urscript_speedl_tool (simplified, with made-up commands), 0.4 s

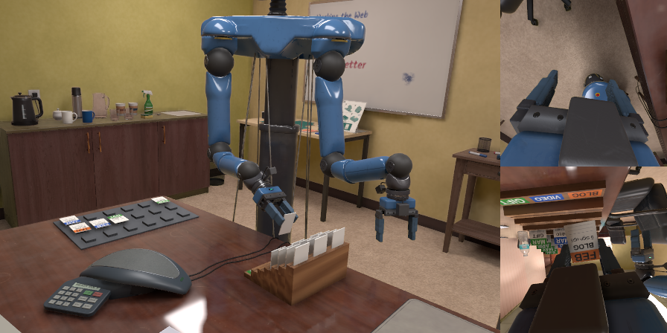R 131 473 1172, 56 48 -68, 73 10 67, 53. L 471 510 1152, 5 99 -9, -99 4 -11, 94. Base. Camera 598, 1 25 97, 100 -3 0

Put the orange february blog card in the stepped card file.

right: speedl(in_tool([-0.061, 0.025, 0.166, 0.05, -0.38, 0.02]), a=5)
right: rq_move(124)
left: speedl(in_tool([0.000, 0.000, 0.000, 0.00, 0.00, 0.00]), a=5)
left: rq_move(0)
set_base([0.000, 0.000, 0.000])
